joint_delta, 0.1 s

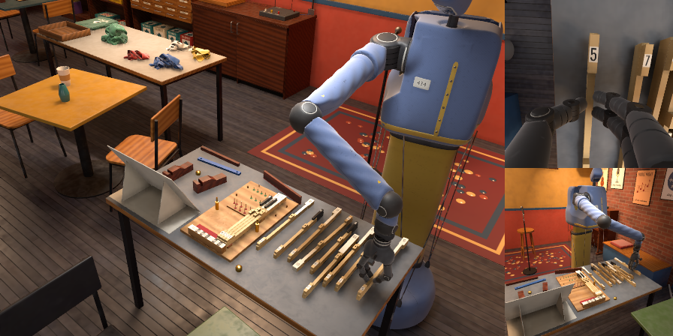R joints 79 19 -108 88 -69 -10 -98, 744 -12 48, 0 0 -100, -22 -97 0, 6, tips 0 -14 176, 15 15 178, -15 15 178. Torso joints 859. Base. Camera 1999 87 1293, -75 -37 -55, -45 89 2

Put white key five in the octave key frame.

R520507513522478513516494t500522488i500482492m500481492
